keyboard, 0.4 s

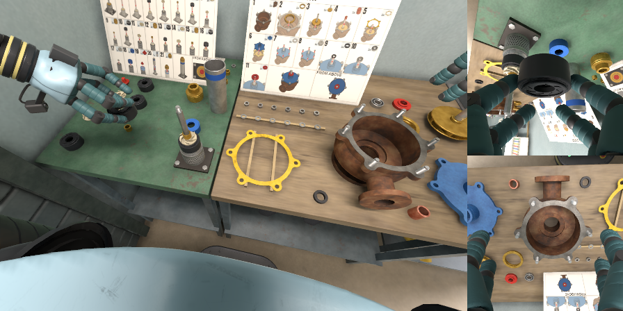R 365 171 212, 0 100 0, -98 0 21, 112, tips 19 -66 131, 19 66 131, -19 66 131, -19 -66 131. L -235 278 308, 59 77 25, -39 0 92, 49, tips 19 31 131, 19 -33 131, -19 -19 129, -19 20 129. Base. Camera 1292, 0 85 53, 100 0 0

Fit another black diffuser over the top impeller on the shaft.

L> d77 r37 s14 e14 x15
